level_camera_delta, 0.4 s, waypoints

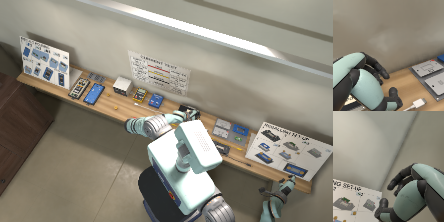R 620 1242 287, 37 65 66, 68 -68 29, 10, tips 15 23 90, 15 56 92, 5 37 62. L 236 1482 728, 59 78 -23, -39 2 -92, 11, tips 15 -23 90, 14 -56 92, 5 -37 63. Base. Camera 1592, 1 88 47, 100 -1 0

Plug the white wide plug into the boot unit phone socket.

R500500500500500500501t500499501i500500500m500500500 L518578489499498507501t500500500i500500499m500500500 B500500500
